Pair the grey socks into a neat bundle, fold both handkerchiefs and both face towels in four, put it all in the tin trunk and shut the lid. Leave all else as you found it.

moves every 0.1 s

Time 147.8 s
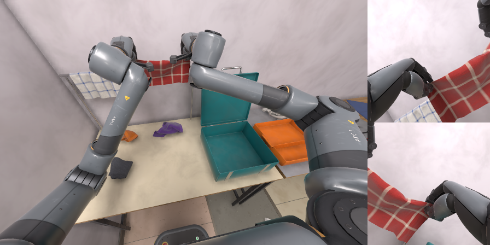C545 R503545389488576564486435575000t518544621i524557624m506556623r487552621e593556311 L452545379487571569514570430000t517457621i524443624m506443624r486438620e428598284 E490545

R501517477497500500500e510503493 L500517478493500499500
R501519478496500500500 L500518479494500499500
R500522481495500499500 L500522483494500499500
R500527485495500498500 L500527486494500499500
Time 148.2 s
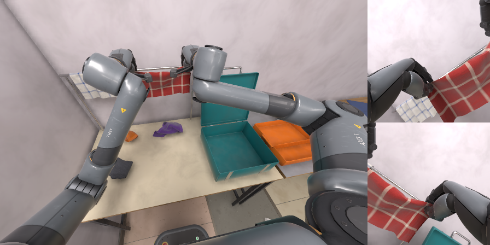C545 R504553379488579560485439578000t518544621i524557624m506556623r487552621e597558308 L452553370488577563514564424000t517457621i524443624m506443624r486438620e428603280 E490545

R499529488495500499500 L499529488494500499500
R499530488494500499500 L499529488494500499500
R499530488494500499500 L499530488493500499500
R499529488494500499500e504508496 L499530488494500499500
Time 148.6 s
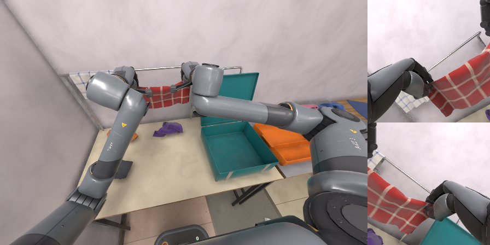C545 R504564374490584554485445582000t518544621i524557624m506556623r487552621e598562306 L452564365489582556515557420000t517457621i524443624m506443624r486438620e428610272 E490545

R499529488495500499500e504506496 L499529487494500499500
R499529487495500499500 L499529487494500499500
R499530487494500499500 L499529488494500499500e496510481
R499530488494500499500 L499529488494500499500
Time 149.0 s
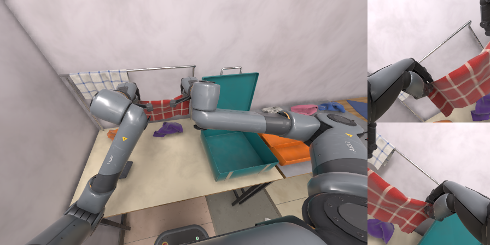C545 R503579368491588546484453587000t518544621i524557624m506556623r487552621e599566305 L452579358491587548516549414000t517457621i524443624m506443624r486438620e427615264 E490545

R499530488495500498500 L499529488494500499500
R499529488495500499500 L499530488494500499500
R499529487494500499500 L499530488494500499500
R499529487495500499500 L499529488494500499500
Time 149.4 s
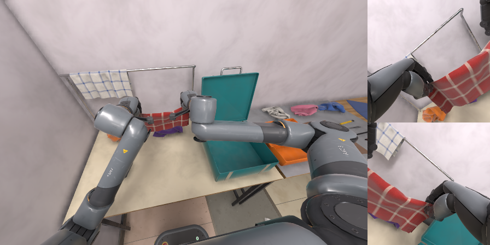C545 R503592363492592539483460590000t518544621i524557624m506556623r487552621e599571303 L452592353492591540517541410000t517457621i524443624m506443624r486438620e426619255 E490545

R499530488495500499500e500508497 L499529488494500499500
R499530488494500499500 L499529487494500499500
R499529488494500499500 L499530487494500499500
R499529488495500499500 L499530488494500499500
